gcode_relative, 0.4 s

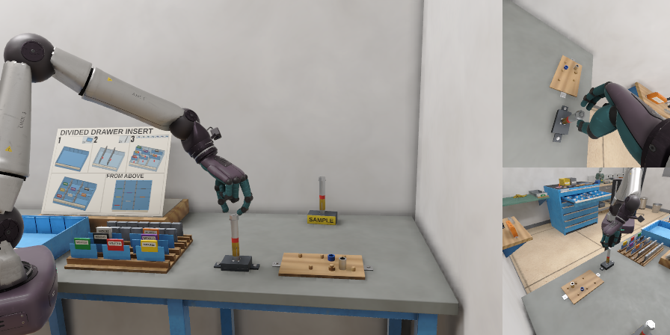R 568 37 155, 0 0 -100, 68 -74 0, 27, tips 15 26 124, 24 68 125, 7 68 125, -10 40 62, -21 39 57. Base. Camera 247 -913 473, 36 91 -21, 93 -37 -4

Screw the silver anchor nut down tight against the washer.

G91 G1 X-0.1 Y0.3 Z1.2 A0.0 B0.0 C0.0 S27.7
M100 (ring) 0.2 0.4 2.3
M100 (little) -0.5 -0.1 2.8
